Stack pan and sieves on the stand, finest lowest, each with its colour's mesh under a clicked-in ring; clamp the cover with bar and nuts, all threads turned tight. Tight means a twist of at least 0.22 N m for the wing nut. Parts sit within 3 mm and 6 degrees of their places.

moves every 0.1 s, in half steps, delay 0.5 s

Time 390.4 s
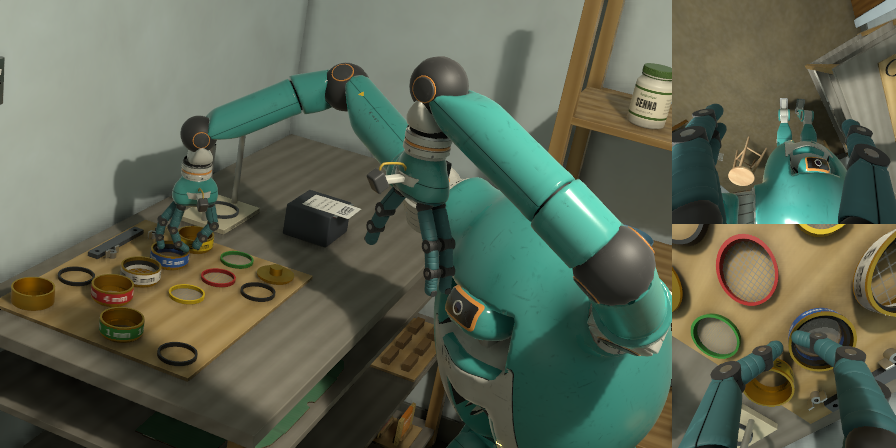C523 R463732741504600501407504464033t500491645i512516646m488564647e528642751 L546645564500600500445500584126t500575645i512426647m488426647e601621528

R499512502
R501514503
R501520503i500500501
R501524503m500501500
R501526503i500501503
R502526504i500503503m500503499
R502524504i500505504m500505499
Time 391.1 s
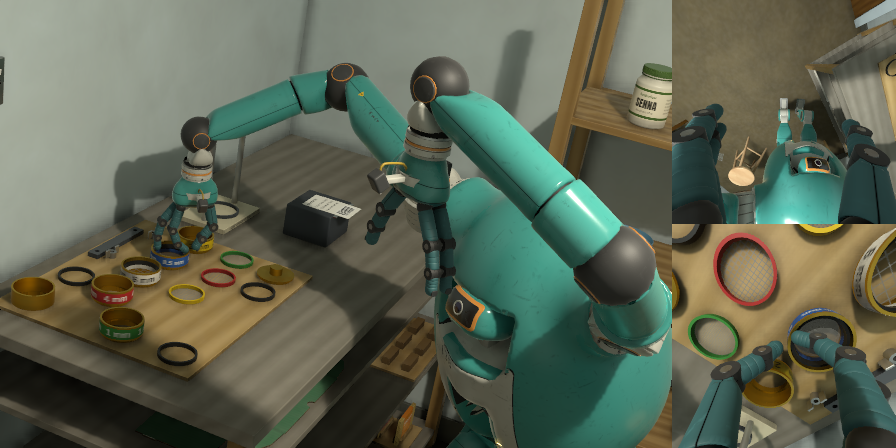C523 R463733741502600501407502464034t500491645i512516646m488567647e528642751 L546645564500600500445500584126t500575645i512426647m488426647e601621528

R504514505i500507504m500507499
R503500502
R503492502i500502501m500501500
R499486502i500501499
R500488500i500498497m500496499
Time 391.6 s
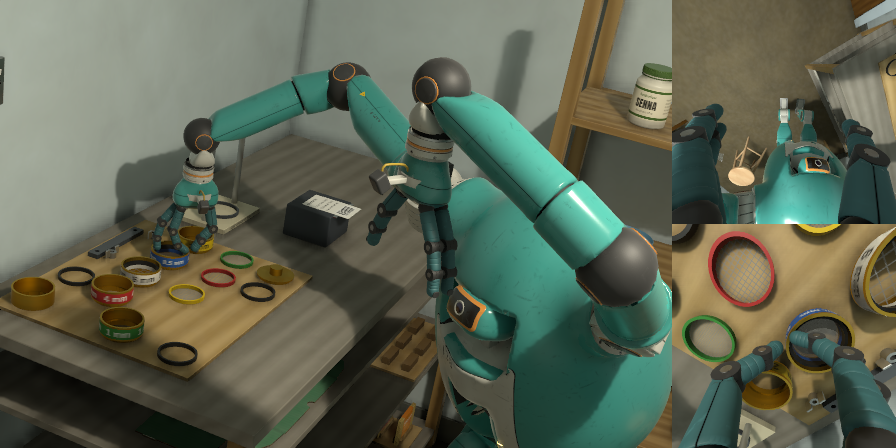C523 R462733741500600500407500464032t500491645i512514646m488566647e528642751 L546645564500600501445499584126t500575645i512426647m488426647e601621528

R500494500m500498500
Ri500499500
Ri500500501m500501500
R500498500t500487501i500513501m500467501
R503488499t500471500i500521500m500471500
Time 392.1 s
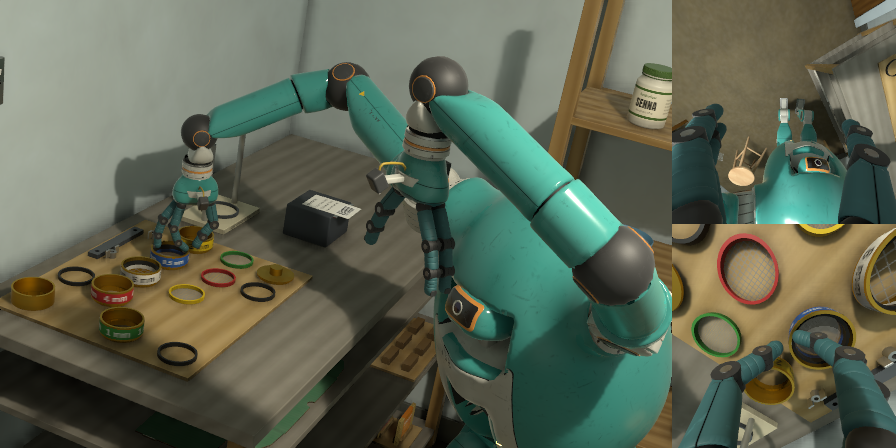C523 R463731742503600501407503464034t500491645i512517646m488567647e529642751 L546645564500600500445500584126t500575645i512426647m488426647e601621528

R510478503m500476499
R536476514499500502500
R564482525498500503500
R579494531498500503500
R579504531498500503500
R566510526
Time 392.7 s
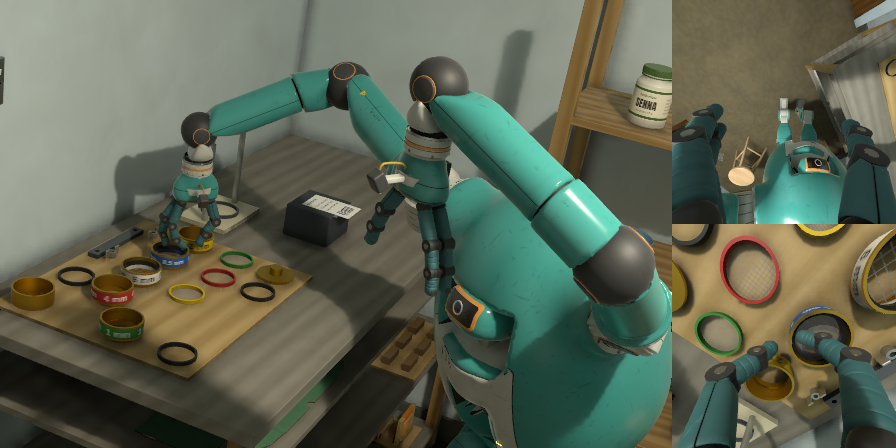C523 R463729742504600501407504464045t500473646i512530647m488541648e530641751 L546645564500600500445500584126t500575645i512426647m488426647e601621528

R551512520499500502500
R531514513
R515514506
R503510502
hold
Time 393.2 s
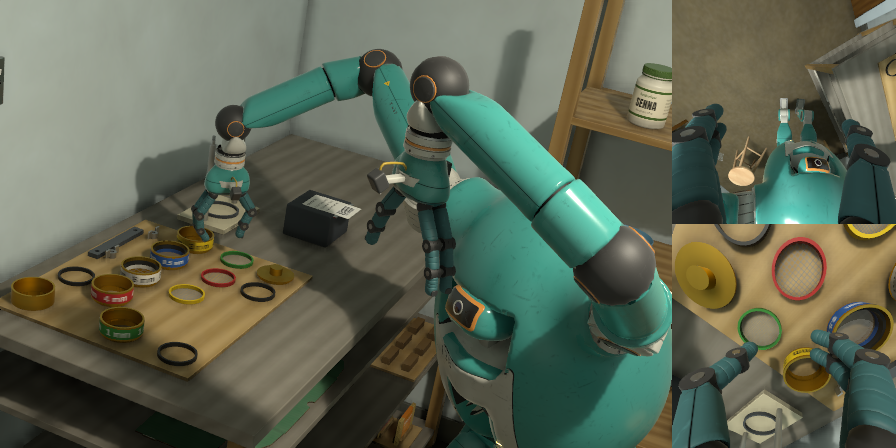C523 R481727749500600500407500464059t500462646i512537646m488537647e547632755 L546645564500600500445500584126t500575645i512426647m488426647e601621528

hold
hold
R498510496
R497520494
R496530495
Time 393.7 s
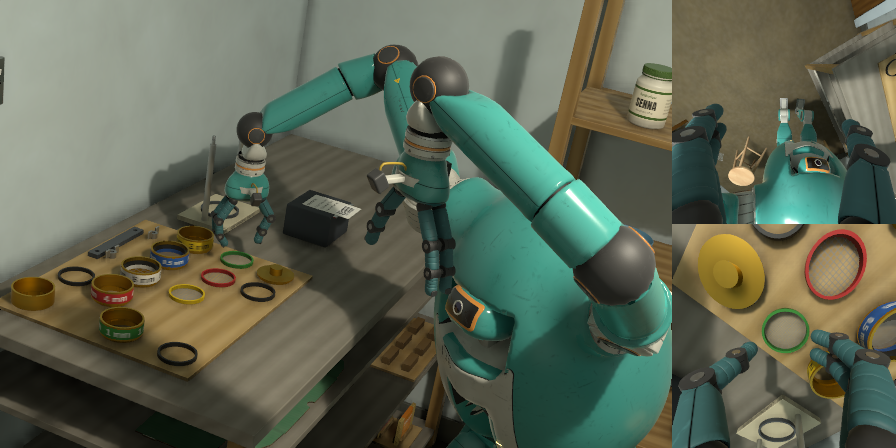C523 R487730751499600500407499464059t500462646i512537646m488537647e550631756 L546645564500600500445500584126t500575645i512426647m488426647e601621528

R498536499e485516503
R500530500
R498518499
R500508500
hold
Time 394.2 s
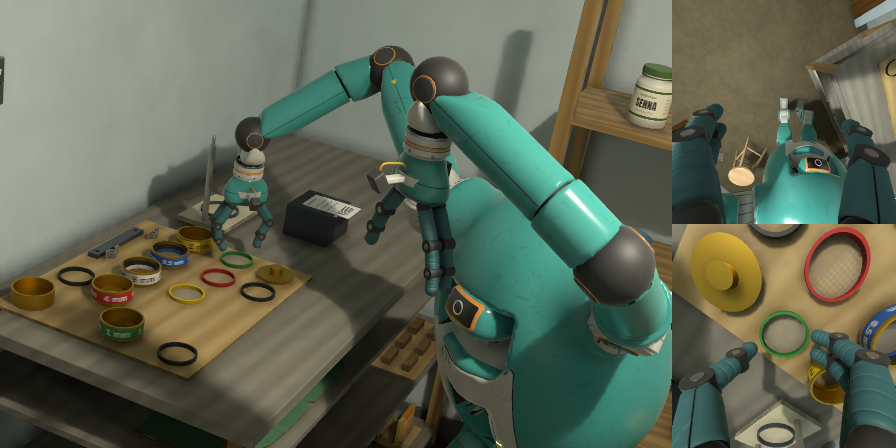C523 R486733750500600500407500464059t500462646i512537646m488537647e547632755 L546645564500600500445500584126t500575645i512426647m488426647e601621528

hold
hold
Rt500508500i500492500m500492500
Rt500502500i500499500m500499500
Rt500505500i500497500m500496500
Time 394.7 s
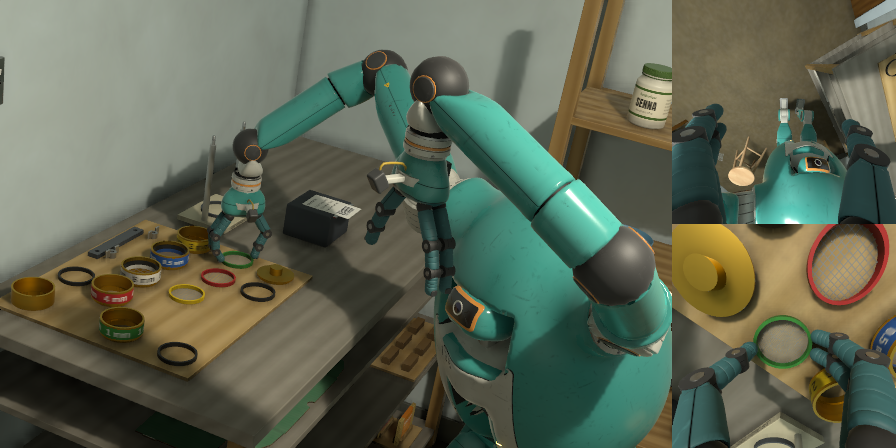C523 R486738750500600500407500464059t500462645i512537646m488537647e545634756 L546645564500600500445500584126t500575645i512426647m488426647e601621528

Rt500507499i500495499m500495499
R500504500m500494499
Rt500507499i500494500m500494499
Rm500495500
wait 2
R500490500
R500472500
R497444494
R492430482
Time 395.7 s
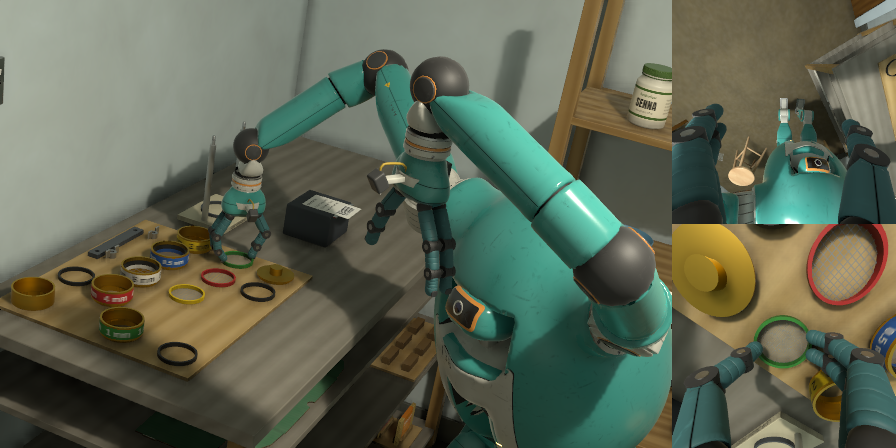C523 R486738750499600500407499465048t500467645i512532646m488532646e546634756 L546645564500600500445500584126t500575645i512426647m488426647e601621528

R477448452
R461476423
R453494409500500500500
R451500408
R452502406
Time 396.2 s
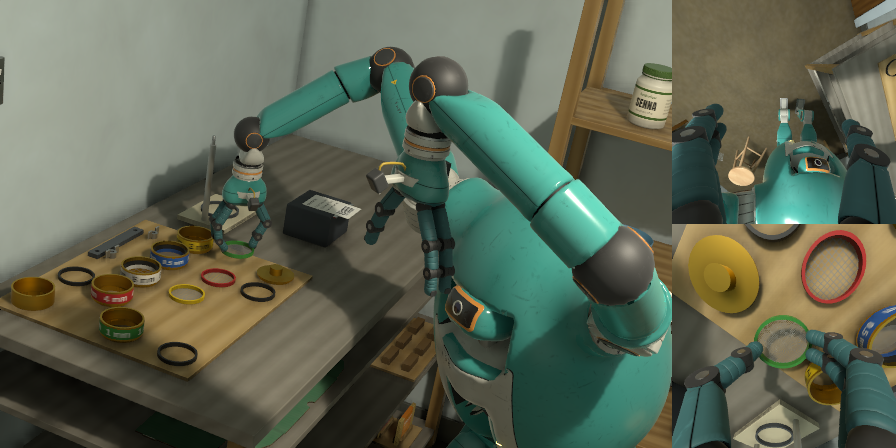C523 R486729749499600500407499464047t500468645i512532647m488532647e549632756 L546645565500600500445500584126t500575645i512426647m488426647e601621528

R454502407
R454502407
R452502406499500502500
R452502406
R454502407
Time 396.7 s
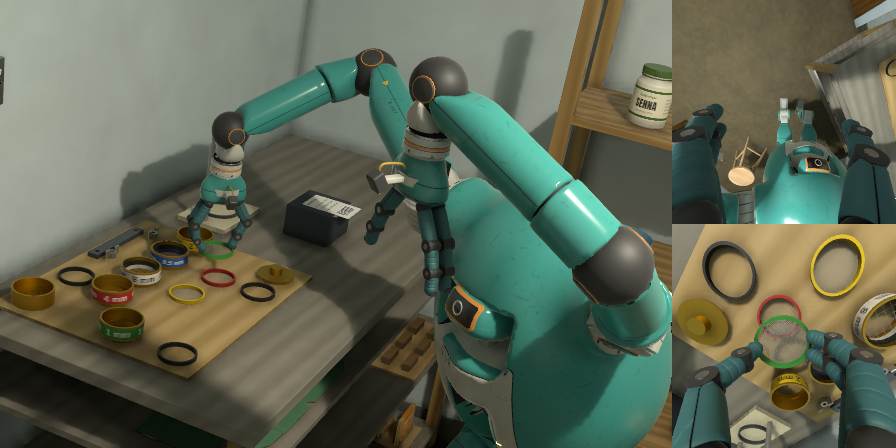C523 R474724725500600500407500464047t500468645i512532647m488532647e537636753 L546645564500600500445500584126t500575645i512426647m488426647e601621528

R454500407
R454500407
R452502406e436536438
R454502407
R458500409
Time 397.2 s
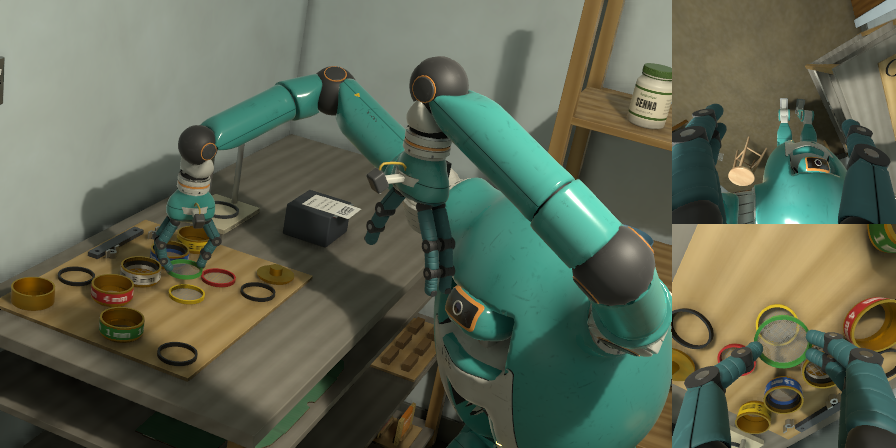C523 R462725700499600500407499464047t500468645i512532647m488532647e518647745 L546645564500600500445500584126t500575645i512426647m488426647e601621528

R462504418
R466504430
R474506446
R483508465
R490510481
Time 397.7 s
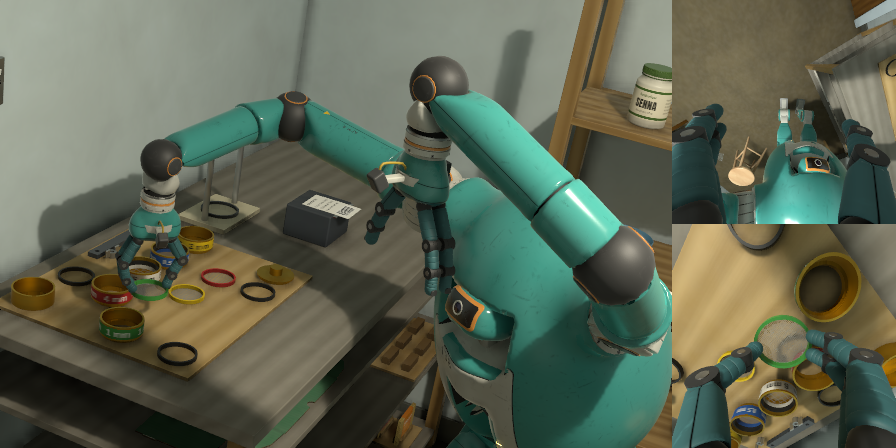C523 R450725675500600500407500464047t500468645i512532647m488532647e502657728 L546645564500600500445500584126t500575645i512426647m488426647e601621528

R495508493
hold
hold
hold
R503506499
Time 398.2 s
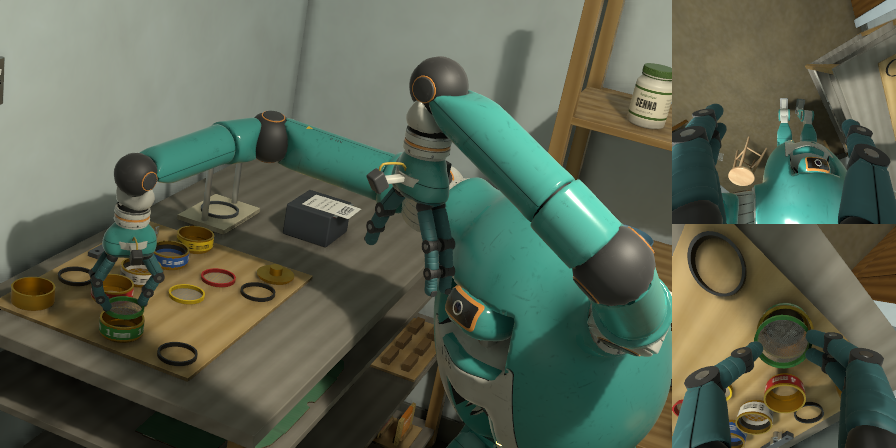C523 R443727662500600500407500464047t500468645i512532647m488532647e495662716 L546645564500600500445500584126t500575645i512426647m488426647e601621528

R504510498
R501510498
R500508500
R500508500
R500508500
hold
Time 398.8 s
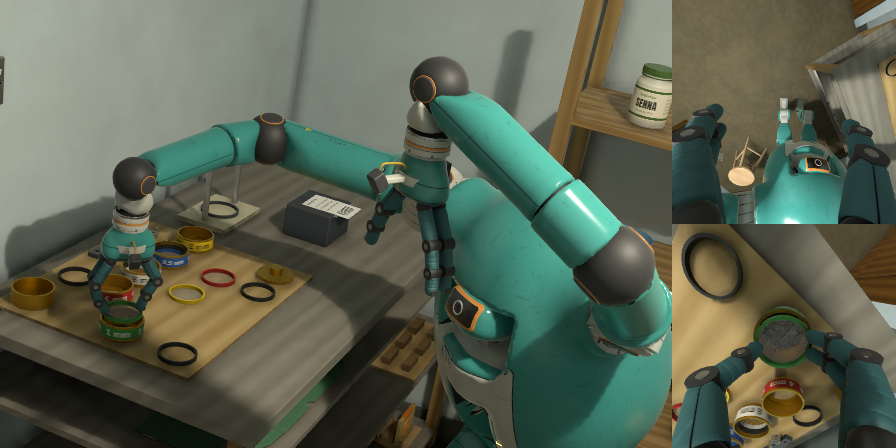C523 R443728661499600500407499464047t500468645i512532647m488532647e495663716 L546645564500600500445500584126t500575645i512426647m488426647e601621528

hold
hold
R500502500t500505499
R500504500t500501499i500499499m500498499
Rt500498500i500502500m500502500
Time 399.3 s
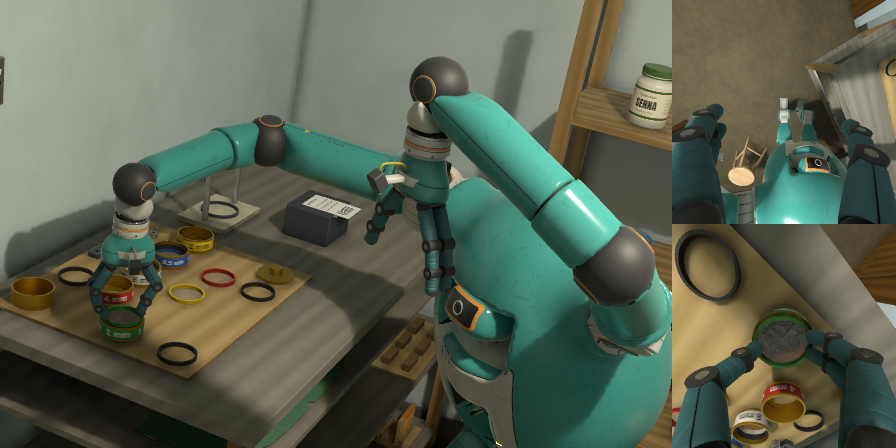C523 R443730661499600500407499464047t500468645i512532647m488532647e495663716 L546645564500600500445500584126t500575645i512426647m488426647e601621528

Rt500496500i500503500m500503500
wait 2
R504486498t500497500i500503500m500503500
R513474494
R541476480
R570486466
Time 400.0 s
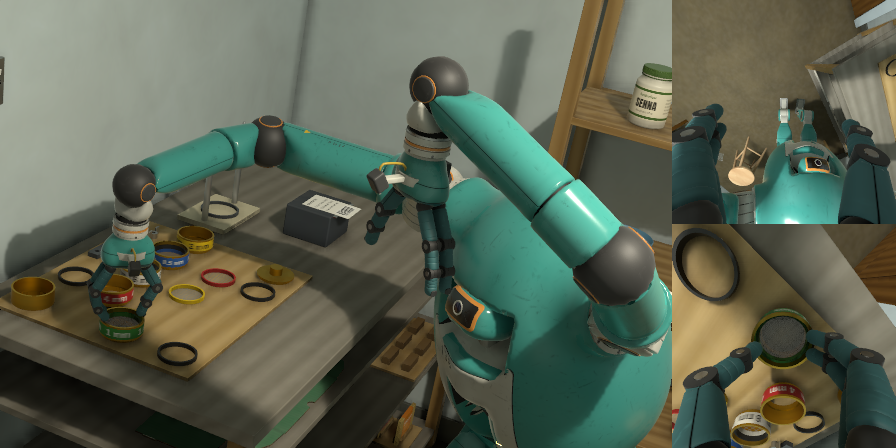C523 R443731661499600500407499464051t500465645i512534647m488534647e495664716 L546645564500600500445500584126t500575645i512426647m488426647e601621528

R584494458
R585502456500500500500e505486507
R574510464e502492504
R555512472
R535516483
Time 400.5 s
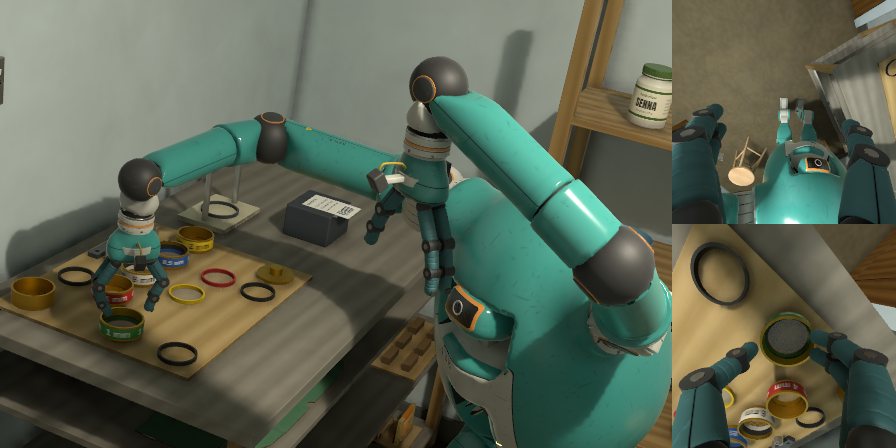C523 R450727659499600500407499464057t500462645i512536647m488537647e496661718 L546645564500600500445500584126t500575645i512426647m488426647e601621528

R517514491
R506510497
R503504499
hold
hold
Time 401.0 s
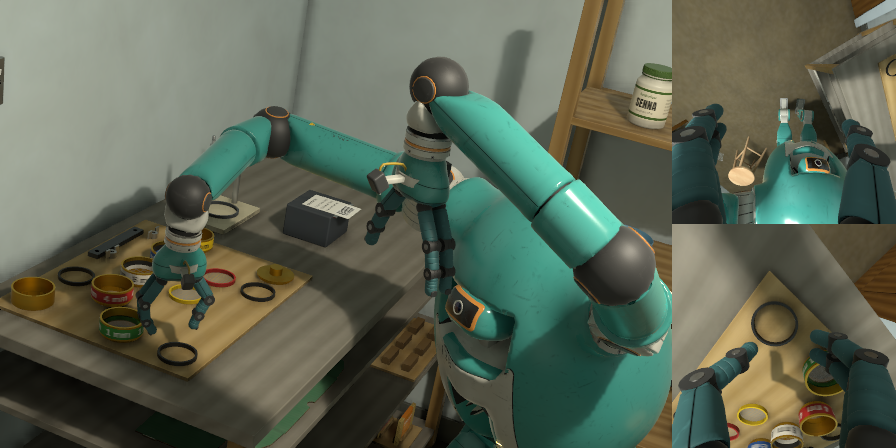C523 R469728649499600500407499464058t500462645i512537647m488537647e496660718 L546645564500600500445500584126t500575645i512426647m488426647e601621528

R499510502
R500520504
R500530504
R499534502
R500528500
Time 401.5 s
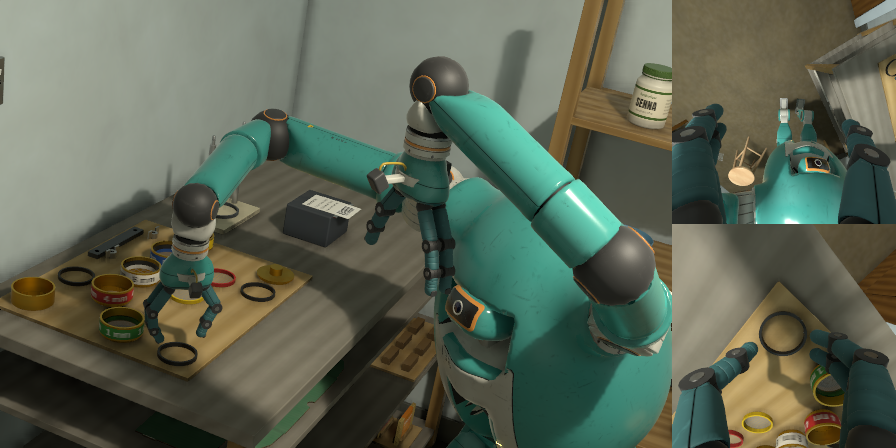C523 R470730649499600500407499464058t500462645i512537647m488537647e496661718 L546645564500600500445500584126t500575645i512426647m488426647e601621528

R500518500
R500508500
R500504500
hold
hold
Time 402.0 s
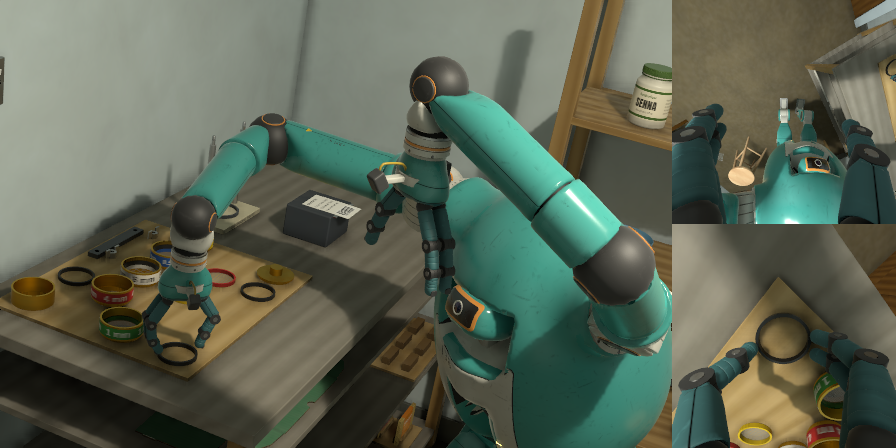C523 R470737649499600500407499464058t500462645i512537647m488537647e496664718 L546645564500600500445500584126t500575645i512426647m488426647e601621528

Rt500508500i500492500m500492500
Rt500502500i500499500m500499500
Rt500504500i500497500m500497500
Rt500507499i500495499m500495499
Rt500507499m500495499
hold
Rt500506499i500494499m500495499
hold
Ri500495500m500495500
R502498501
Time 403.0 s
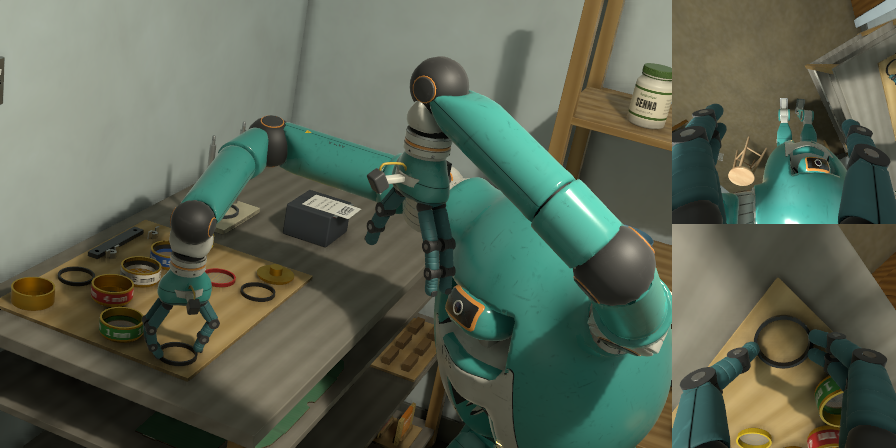C523 R470738649499600500407499464051t500465645i512534646m488534646e496664718 L546645564500600500445500584126t500575645i512426647m488426647e601621528

R502484501
R496460502
R491434504
R470436513
R436462530
R417488540
R415500544
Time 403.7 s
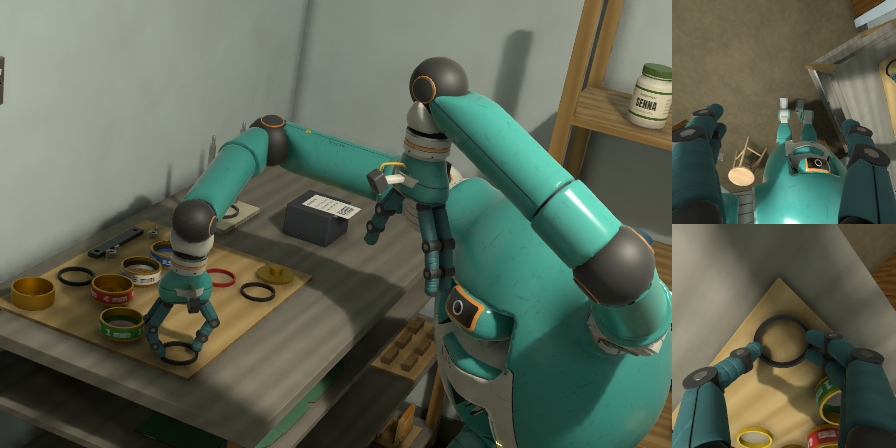C523 R470735649499600500407499464048t500467645i512532647m488532647e496663719 L545645564500600500445500584126t500575645i512426647m488426647e601621528

R428504537
R441506531
R456508521
R472510512
R487508506
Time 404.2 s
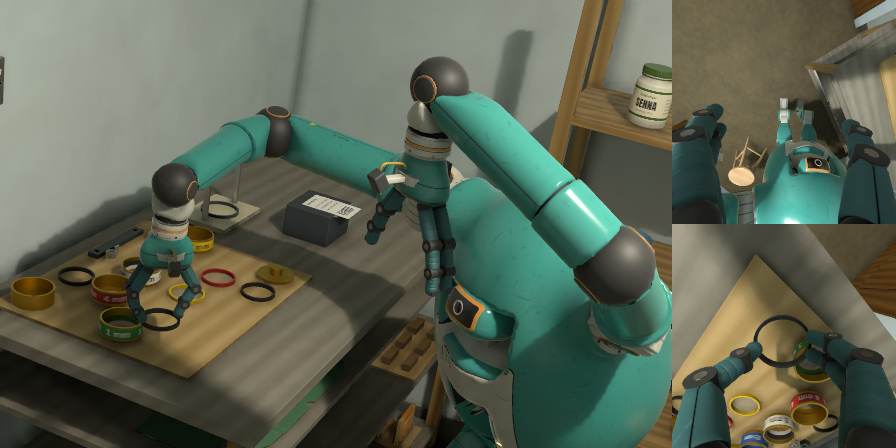C523 R456725656500600500407499464048t500467645i512532647m488532647e496661719 L546645564500600500445500584126t500575645i512426647m488426647e601621528

hold
R499502502
hold
hold
R500506496
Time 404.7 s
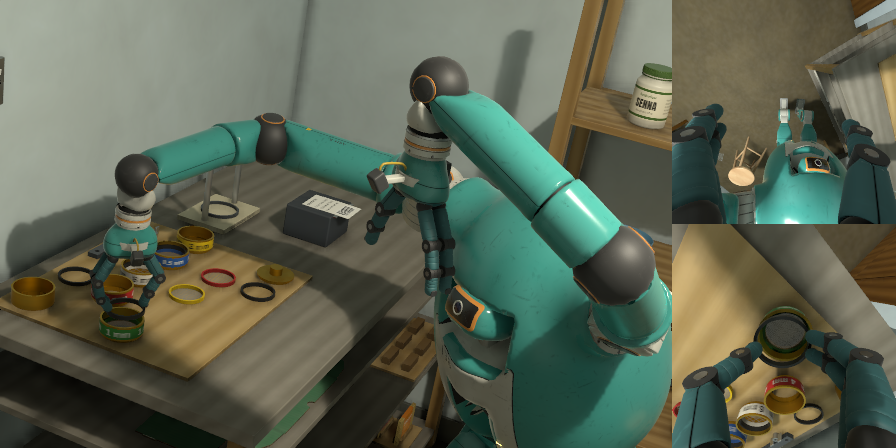C523 R443727662499600499407499464048t500467645i512532647m488532647e495663716 L546645564500600500445500584126t500575645i512426647m488426647e601621528

R501512494
R502514497e499498497
R501510498
R500506500
R500508500
R500506500
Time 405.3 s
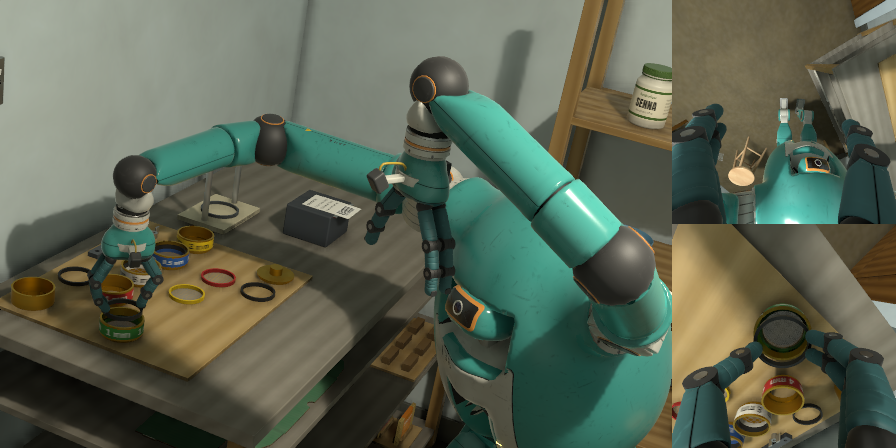C523 R443728662499600500407499464048t500467645i512532647m488532647e495663716 L546645564500600500445500584126t500575645i512426647m488426647e601621528

hold
hold
hold
R500502500t500505499i500496499m500496499
Rt500502500i500499499m500499499
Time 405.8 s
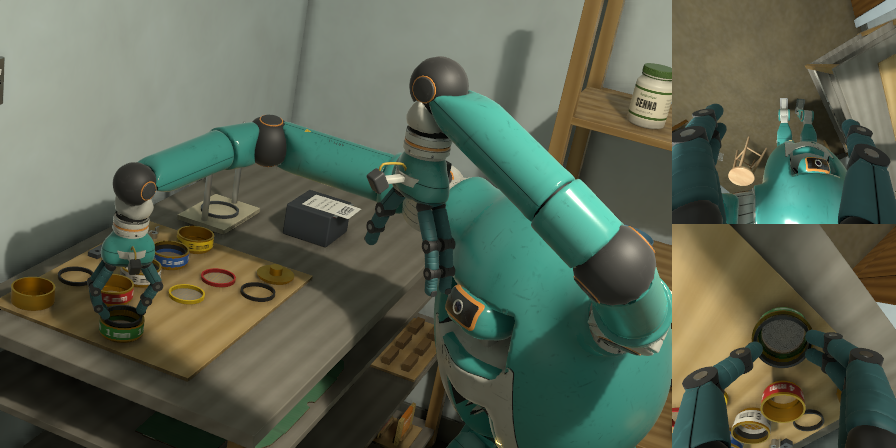C523 R443730662499600500407499464048t500467645i512532647m488532647e495663716 L546645564500600500445500584126t500575645i512426647m488426647e601621528

Rt500498501i500502500m500502500
Rt500497501i500503500m500503500
Ri500504500
Rt500498500i500502500
Rt500505500i500496500m500496500
R505496503503500495500t500512500i500488500m500488500
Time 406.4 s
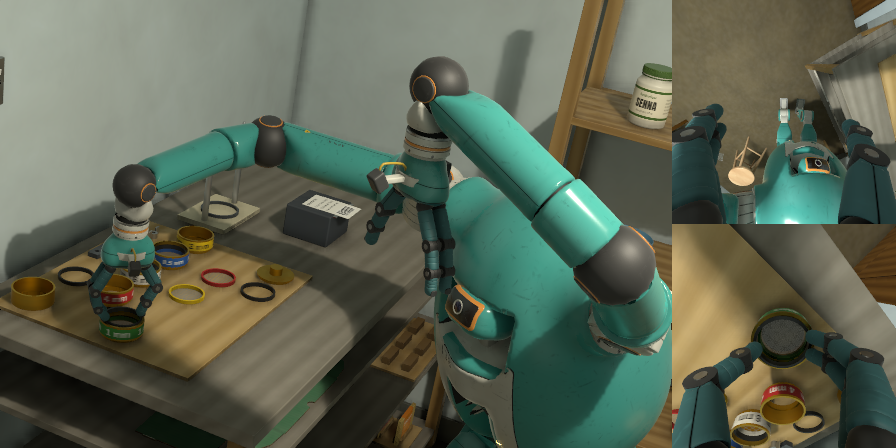C523 R443731662499600500407499464048t500467645i512532646m488532646e495664716 L546645564500600500445500584126t500575645i512426647m488426647e601621528

R513492505503500490500t500512500
R534494513t500505499i500497500m500496500
R549500519t500516495i500488497m500488497
R546508517t500504499i500498500m500498500
R529514510t500512496i500490497m500490497
R511512504t500494502i500502501m500503501
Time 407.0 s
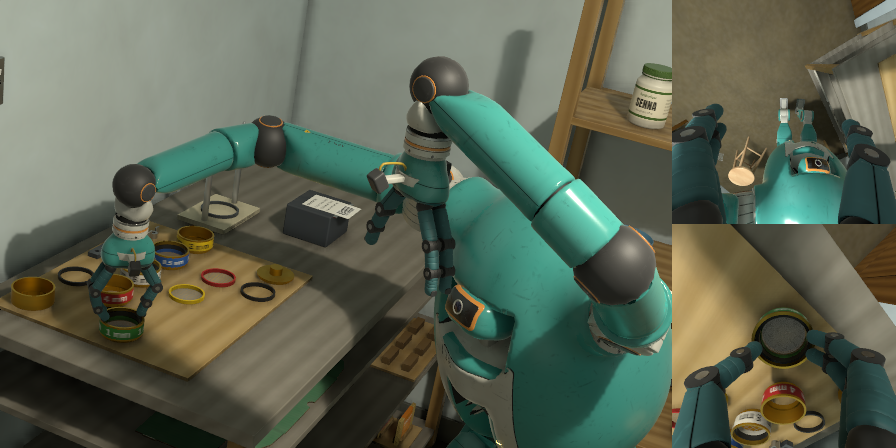C523 R444730662501600501407502464039t500472646i512528646m488528647e495663715 L546645564500600500445500584126t500575645i512426647m488426647e601621528

Rt500494502i500502501
Ri500504502
Rm500502501
Rt500509501i500495501m500510501
Rt500513500i500495500m500522502
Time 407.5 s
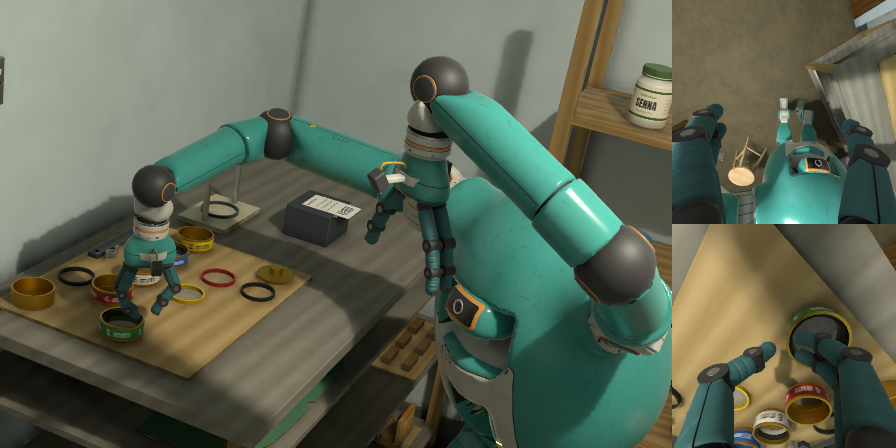C523 R454731665503600501407503464020t500483643i512520645m488519645e498662722 L546645565500600500445500584126t500575645i512426647m488426647e601621528

Rt500512500m500525502
Rm500525500
Rm500522498
Rm500518498
Rm500513499
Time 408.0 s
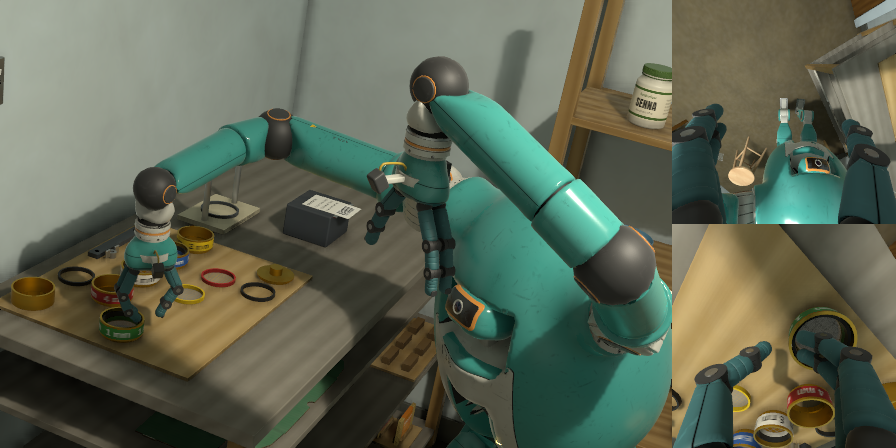C523 R454732666503600501407503464024t500481646i512520647m488526647e498662723 L546645564500600500445500584126t500575645i512426647m488426647e601621528

Rm500509499
Rm500505500
hold
hold
R500506500
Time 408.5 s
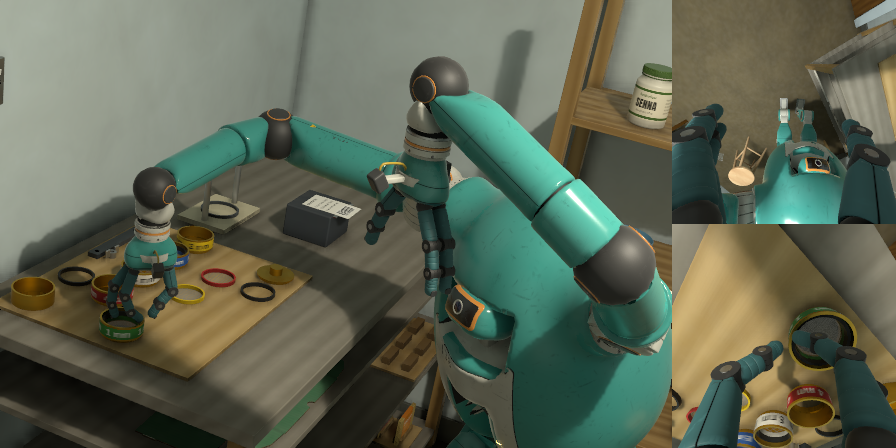C523 R454732666503600501407503464031t500491645i512517647m488561647e498662723 L546645564500600500445500584126t500575645i512426647m488426647e601621528

R500512500
R500516500i500499500
R502520501
R502526501i500499501m500501499
R501528503i500500502m500502499
R502528504i500501503m500504499
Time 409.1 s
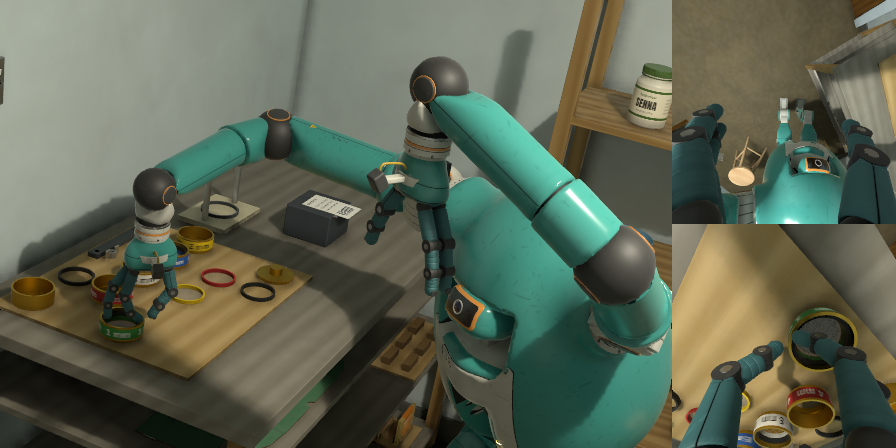C523 R454732665503600501407503464034t500491645i512517646m488567647e498662723 L546645564500600500445500584126t500575645i512426647m488426647e601621528

R503524502i500502504m500506499
R503514502m500508499
R503502502
R503492502i500504501m500503499
R502488501i500504499m500503499
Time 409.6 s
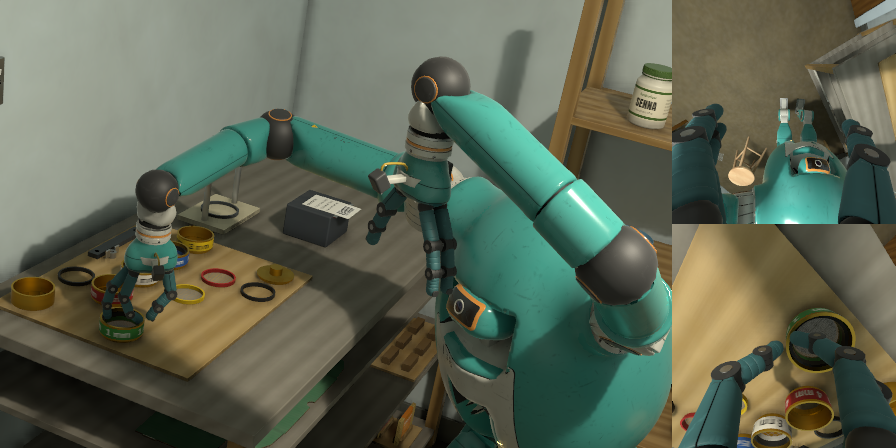C523 R453733665500600499407500464032t500491645i512514645m488565647e498662723 L546645564500600500445500584126t500575645i512426647m488426647e601621528

R500488500i500503497m500501499
Ri500500499m500499500
Ri500499500
Ri500498500
R500498500t500487500i500512500m500465501
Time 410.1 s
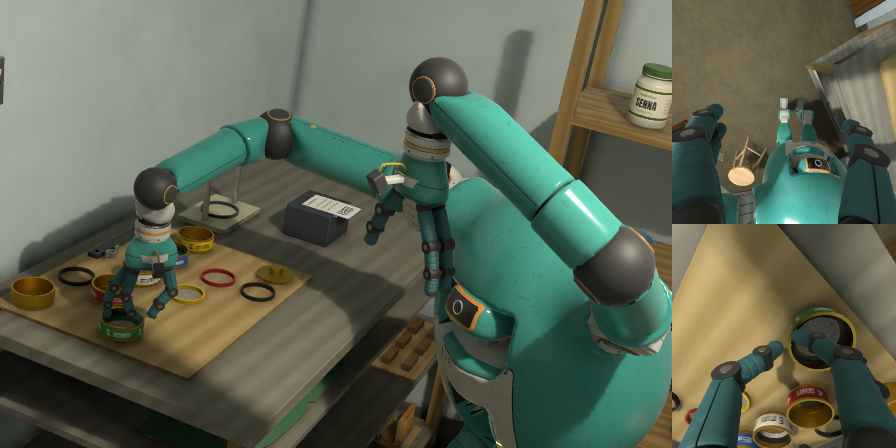C523 R454731666503600501407503464035t500491645i512518648m488569646e498662723 L545645564500600500445500584126t500575645i512426647m488426647e601621528

R501488505t500471500i500519500m500470501
R505476515m500475499
R515478543
R524486574499500502500
R530494596i500502500
R534500602499500502500
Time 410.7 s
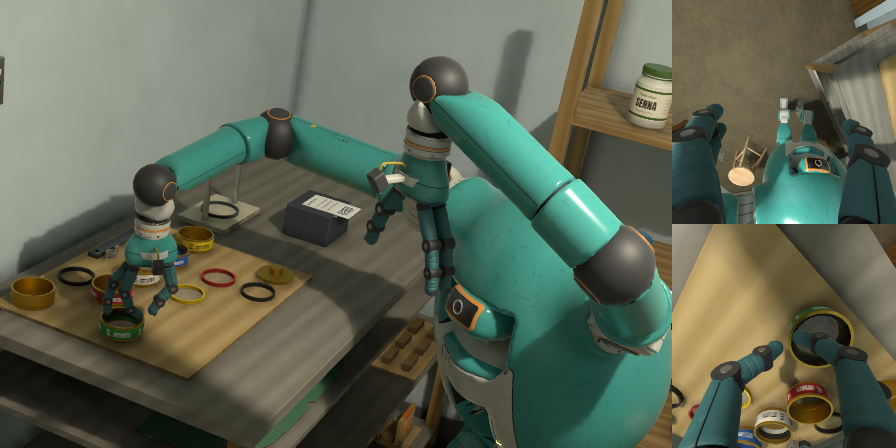C523 R454730666503600501407503464036t500485646i512522646m488552648e498661723 L546645564500600500445500584126t500575645i512426647m488426647e601621528

R534504598499500502500
R531504591499500502500
R525506577
R521510560499500502500
R511514536
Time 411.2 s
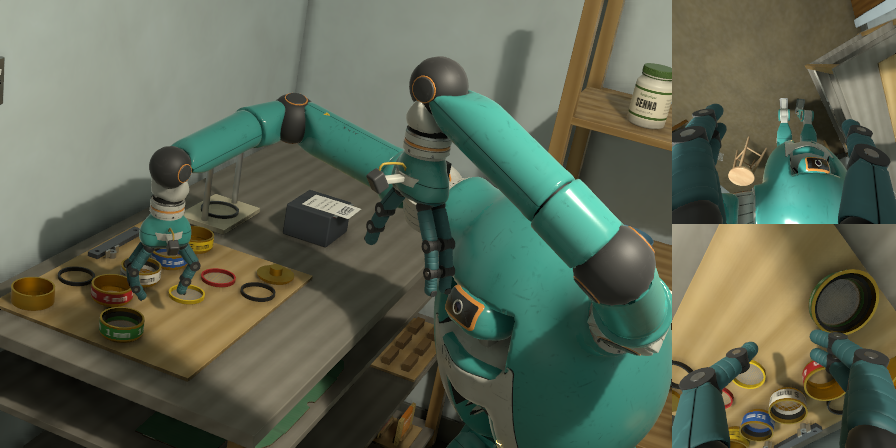C523 R459726683502600501407502464058t500462646i512536646m488537647e510653738 L546645565500600500445500584126t500575645i512426647m488426647e601621528

R505516519
hold
R501504503
R500500500
hold
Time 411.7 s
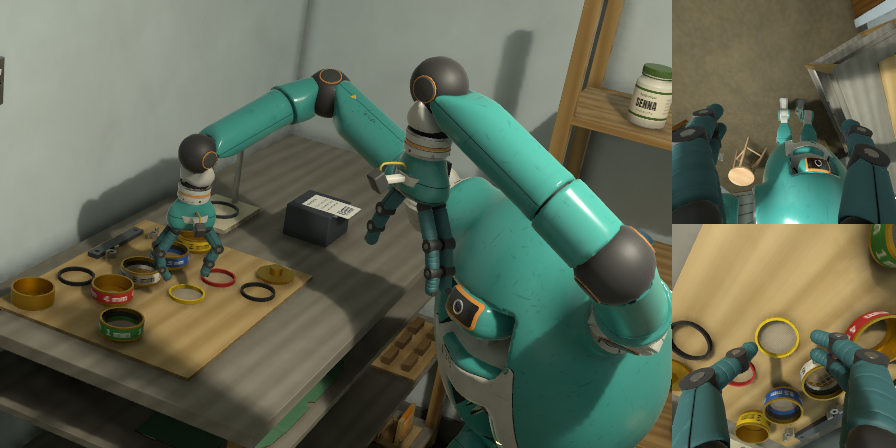C523 R466728702500600500407499464058t500462645i512537646m488537647e521645746 L546645564500600500445500584126t500575645i512426647m488426647e601621528

R500502500
R500510500
R503520499
R503528499
R500534500
R500528500
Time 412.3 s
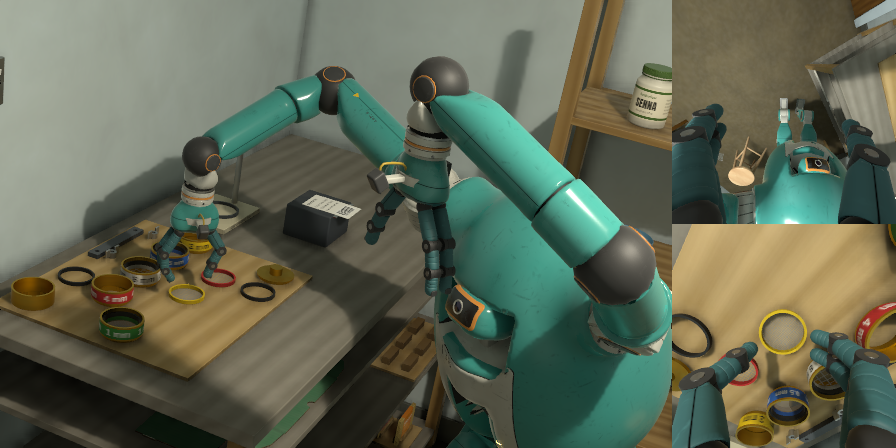C523 R466730705499600500407499464058t500462645i512537646m488537647e522644747 L546645564500600500445500584126t500575645i512426647m488426647e601621528

R500518500
R500508500
hold
hold
Rt500504500i500496500m500496500
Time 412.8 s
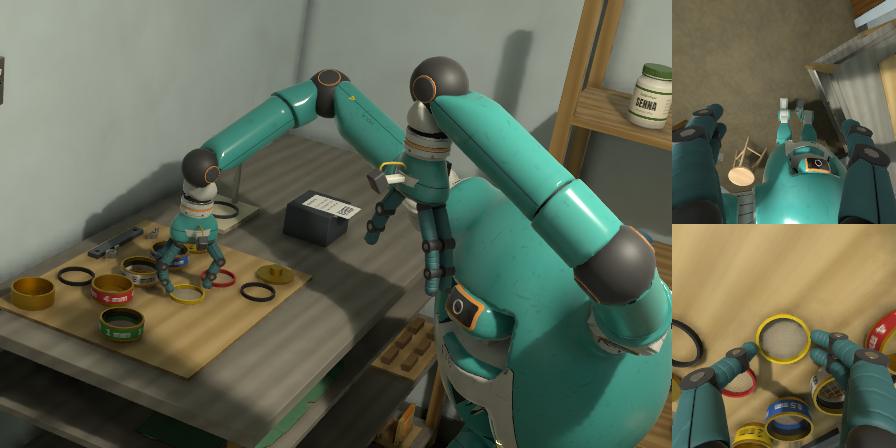C523 R467737705500600500407500464058t500462645i512537646m488537647e520646746 L546645564500600500445500584126t500575645i512426647m488426647e601621528

Rt500512500i500489500m500488500
Rt500504500i500497500m500497500
Rt500507499i500495499m500495499
Rt500506498i500495499m500495499
R500504500
Rt500506499
